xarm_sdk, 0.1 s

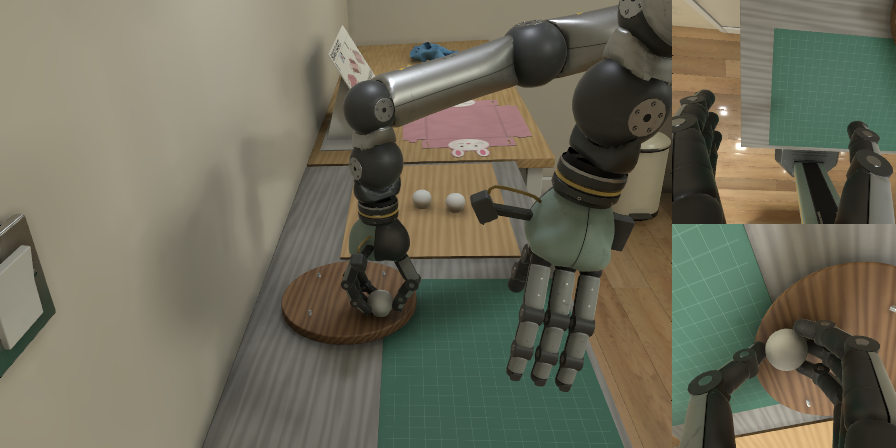R 651 -39 49, 0 0 -100, 97 -23 0, 36, tips 0 -25 145, 23 18 145, 0 29 147, -23 18 145. L 484 259 225, 25 -1 -97, 0 -100 1, 126, tips 0 76 145, 23 -74 147, 0 -74 147, -23 -74 147. Base. Camera 599 802 617, 12 -88 -45, -99 -10 -7
right.set_servo_cartesian([650.9, -38.6, 48.9, 180.0, -0.2, 76.7])
right.set_gripper_position(244)
right.move_thumb(0.0, -25.3, 145.0)
right.move_index(23.0, 18.1, 144.9)
right.move_middle(0.0, 28.5, 147.0)
right.move_ring(-23.0, 17.5, 144.7)
left.set_servo_cartesian([483.9, 258.7, 224.9, 179.4, -14.7, 0.0])
left.set_gripper_position(850)
left.move_thumb(0.0, 75.7, 144.9)
left.move_index(23.0, -74.0, 146.6)
left.move_middle(0.0, -74.0, 146.6)
left.move_ring(-23.0, -74.0, 146.6)
base.move(0.0, 0.0, 0.0)

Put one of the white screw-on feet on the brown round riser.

right.set_servo_cartesian([650.6, -39.0, 48.9, 180.0, -0.1, 77.7])
right.set_gripper_position(251)
right.move_thumb(0.0, -26.1, 144.8)
right.move_index(23.0, 19.0, 144.9)
right.move_middle(0.0, 28.9, 146.9)
right.move_ring(-23.0, 18.5, 144.7)
left.set_servo_cartesian([483.6, 258.6, 225.1, 179.3, -14.7, 0.0])
base.move(-0.1, -0.1, 0.0)
